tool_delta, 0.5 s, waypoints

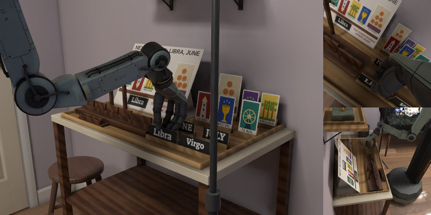R -6 387 1149, -21 98 -1, 65 15 75, 17, tips 19 38 148, 27 74 150, 5 75 149, -16 75 146. Base. Camera 1272, -1 27 96, 100 3 0

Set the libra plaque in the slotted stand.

R499499519500500500487t500507499i500493499m500495500r500493500
